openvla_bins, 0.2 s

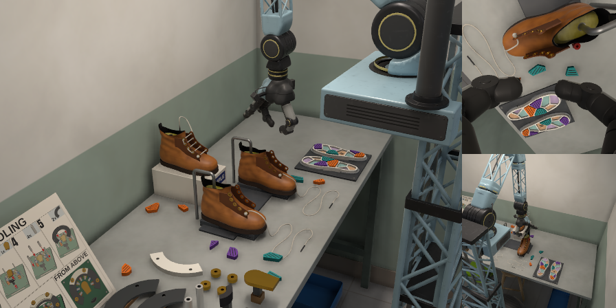R 147 -82 1728, 3 86 51, -57 -40 71, 35, tips 0 -30 158, 30 122 159, 0 28 161, -30 124 158. Camera 945, -3 -89 -45

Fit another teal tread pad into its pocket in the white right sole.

113 143 99 125 63 96 59 128 128 128 128 128 128 128 128 128 128 128 128
